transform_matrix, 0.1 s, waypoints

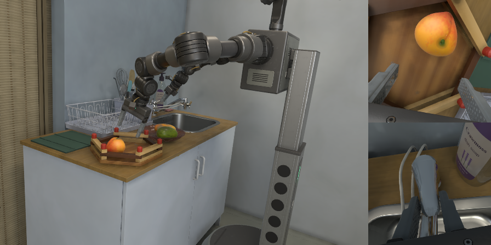R 783 -202 970, 58 7 -81, 11 -99 0, 28. L 469 551 971, 33 3 -94, 94 9 33, 89. Base. Camera -288 1507 1311, 45 -86 -24, -87 -48 9
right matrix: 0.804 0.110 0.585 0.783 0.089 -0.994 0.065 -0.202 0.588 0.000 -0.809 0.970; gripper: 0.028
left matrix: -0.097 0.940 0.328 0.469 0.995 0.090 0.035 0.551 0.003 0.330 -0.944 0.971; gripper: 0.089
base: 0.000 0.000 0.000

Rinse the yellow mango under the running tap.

right matrix: 0.810 0.116 0.575 0.784 0.096 -0.993 0.066 -0.201 0.579 0.001 -0.815 0.969; gripper: 0.000
left matrix: 0.254 0.942 0.220 0.487 0.967 -0.249 -0.052 0.432 0.006 0.226 -0.974 0.972
base: 0.000 0.000 0.001
